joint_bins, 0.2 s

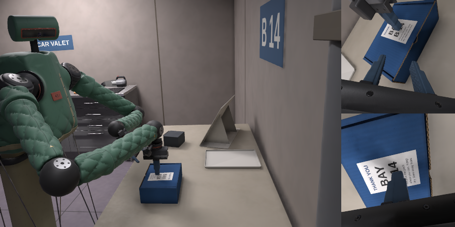R joints 58 44 -76 116 65 -91 -21, 648 -142 899, 0 0 -100, -100 0 0, 0. L joints 44 38 -83 135 1 -72 12, 552 -44 936, 69 -43 -58, -72 -28 -64, 48. Torso joints 779. Base. Camera 887 -1342 1497, -13 96 -25, 99 11 -7

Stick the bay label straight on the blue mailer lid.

125 129 127 131 125 129 131 0 131 144 136 130 161 159 130 119 128 128 128 128
